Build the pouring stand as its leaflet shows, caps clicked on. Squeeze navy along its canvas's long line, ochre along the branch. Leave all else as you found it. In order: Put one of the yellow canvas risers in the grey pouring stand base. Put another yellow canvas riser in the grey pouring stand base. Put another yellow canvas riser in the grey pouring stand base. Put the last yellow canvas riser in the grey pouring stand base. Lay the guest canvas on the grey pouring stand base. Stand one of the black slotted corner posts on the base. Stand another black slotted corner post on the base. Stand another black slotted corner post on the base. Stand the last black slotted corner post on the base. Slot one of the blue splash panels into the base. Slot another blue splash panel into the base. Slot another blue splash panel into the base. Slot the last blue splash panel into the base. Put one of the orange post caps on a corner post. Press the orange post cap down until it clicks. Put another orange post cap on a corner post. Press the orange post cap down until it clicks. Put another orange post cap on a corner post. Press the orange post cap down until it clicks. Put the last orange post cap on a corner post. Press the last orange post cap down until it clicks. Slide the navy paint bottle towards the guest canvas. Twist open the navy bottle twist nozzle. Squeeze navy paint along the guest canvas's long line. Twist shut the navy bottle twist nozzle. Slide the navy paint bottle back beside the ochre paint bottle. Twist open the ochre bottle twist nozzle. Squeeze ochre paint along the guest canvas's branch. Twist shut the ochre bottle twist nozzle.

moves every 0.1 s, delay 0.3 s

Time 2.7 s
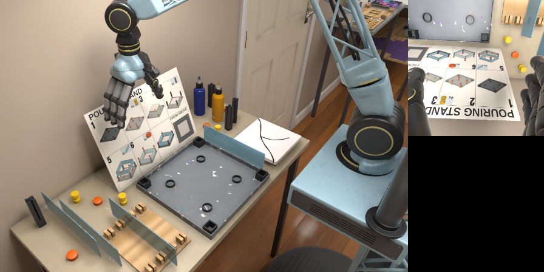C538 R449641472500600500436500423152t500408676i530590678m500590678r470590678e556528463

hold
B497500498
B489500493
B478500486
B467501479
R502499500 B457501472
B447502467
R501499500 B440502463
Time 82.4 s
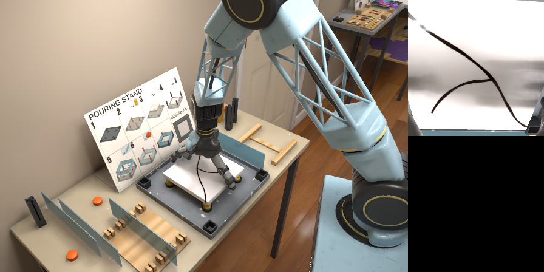C538 R500707467498600501423498564152t500382657i530617661m500617661r470617661e525538411

R501467500
R500476500e510490485
R499488500
hold
hold
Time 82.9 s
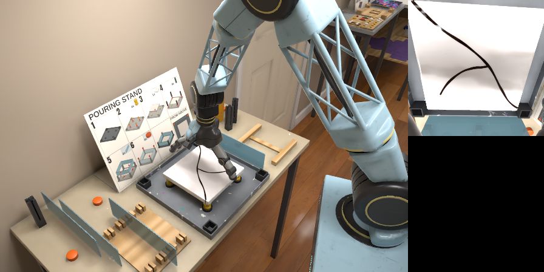C538 R500694467498600501423498564152t500381656i530619660m500618660r470618660e532531405

hold
hold
Rt500502502i500497502m500498502r500498502
Rt500510509i500489508m500490508r500490508
Rt500520516i500480514m500482513r500481514
Rt500525518i500477515m500480513r500480513
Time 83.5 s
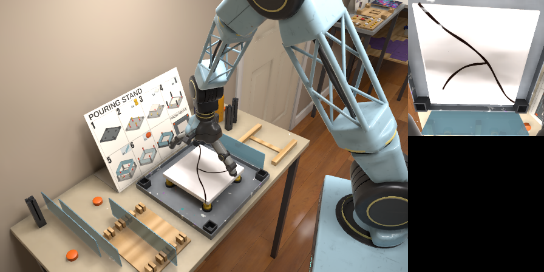C538 R500691467498600501423498564152t500381656i530619660m500618660r470618660e533530403

Ri500481511m500481511r500481511
Rm500488506
Rt500505503
hold
R500499500t500502500i500498500m500498500r500498500
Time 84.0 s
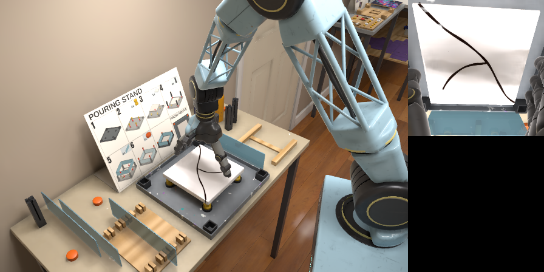C538 R500691467498600501423498564152t500406675i530592677m500593677r470593677e533530403

R500494500t500505500i500495500m500495500r500495500
R501487501t500508500i500493500m500492500r500492500
R503482508500496500500t500509500i500491500m500491500r500491500
R506482518500491499500t500510500i500490500m500490500r500490500
R511486532500485499500t500509500i500490500m500490500r500490500
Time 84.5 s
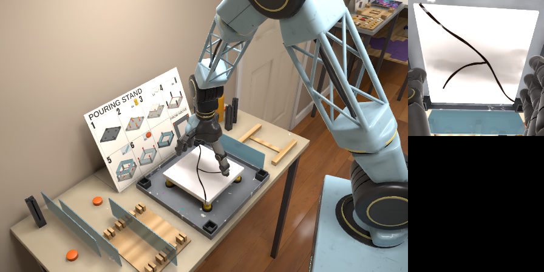C538 R500689467498600501423498564150t500412676i530585678m500585678r470585678e534529401

R514488543500480498500t500507500i500490500m500490500r500490500
R517490549500477498500t500506500i500490500m500489500r500490500
R517490550500476498500t500506499i500489500m500489500r500489500e503506528
R517491550500476498500t500507499i500489500m500489500r500489500
R517492550501476498500t500508499i500489500m500489500r500489500
